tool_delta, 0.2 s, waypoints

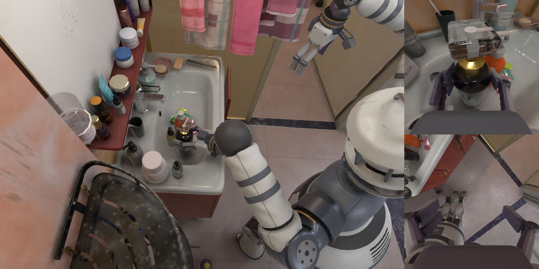R 367 571 584, 0 100 0, 77 0 64, 120. L -39 869 464, -75 48 46, 52 0 85, 69. Camera 897, 4 88 48, 100 -4 0

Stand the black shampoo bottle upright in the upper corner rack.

R500500500 L518499490500500500492
